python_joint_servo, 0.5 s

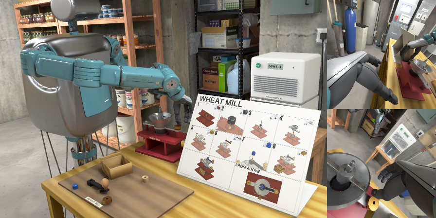R joints 91 16 -101 67 112 -46 -36, 545 3 133, -1 -1 -100, 23 97 -1, 34, tips 19 24 124, 24 73 125, 7 72 125. L joints -11 42 11 131 70 -56 46, 388 216 166, 4 -82 -57, -99 -12 9, 96, tips 15 12 123, 21 -106 124, 4 -106 125. Torso joints 373. Base. Camera 1002 -1079 550, -43 85 -29, 90 43 -7
right.servo_j([1.583, 0.279, -1.759, 1.171, 1.961, -0.801, -0.620])
right.gripper.move(0.034)
right.move_thumb(0.019, 0.024, 0.124)
right.move_index(0.024, 0.073, 0.125)
right.move_middle(0.007, 0.072, 0.125)
left.servo_j([-0.187, 0.726, 0.190, 2.278, 1.226, -0.984, 0.811])
left.gripper.move(0.096)
left.move_thumb(0.015, 0.012, 0.123)
left.move_index(0.021, -0.106, 0.124)
left.move_middle(0.004, -0.106, 0.125)
torso.move(0.373)
base.move(0.000, 0.000, 0.000)

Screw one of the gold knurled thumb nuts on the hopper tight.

right.servo_j([1.551, 0.292, -1.709, 1.065, 2.000, -0.867, -0.750])
right.gripper.move(0.036)
right.move_thumb(0.013, 0.022, 0.124)
left.servo_j([-0.189, 0.724, 0.189, 2.275, 1.227, -0.982, 0.806])
torso.move(0.375)
